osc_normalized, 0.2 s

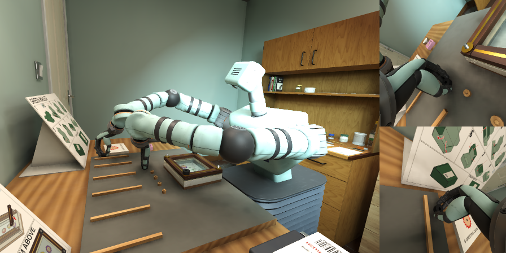R 744 -237 851, 0 1 -100, 73 -68 0, 15, tips 13 25 105, 21 53 105, 5 52 105. L 609 -62 851, 0 0 -100, 21 98 0, 14, tips 13 -25 104, 21 -52 106, 5 -52 105. Base. Camera 749 594 1131, -43 -88 -19, -90 43 5

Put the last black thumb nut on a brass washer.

[-0.037, 0.034, 0.100, 0.003, 0.002, -0.014, 0.99, 0.000, 0.000, 0.000, 0.000, 0.000, 0.000, 0.000, 0.000, 0.000, -0.031, 0.028, 0.108, 0.000, 0.000, 0.000, 1.00, 0.000, 0.000, 0.000, 0.000, 0.000, 0.000, 0.000, 0.000, 0.000, 0.000, 0.000, 0.000]
